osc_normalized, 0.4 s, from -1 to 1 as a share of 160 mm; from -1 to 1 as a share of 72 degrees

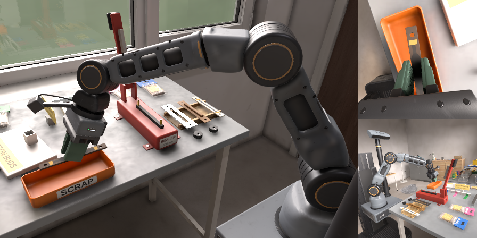R 414 444 74, 2 42 -91, 100 -6 0, 17. Camera -149 563 504, 69 -50 -53, -56 -83 5

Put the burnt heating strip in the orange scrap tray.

[-0.036, 0.083, -0.027, -0.003, 0.001, 0.077, 1.00]
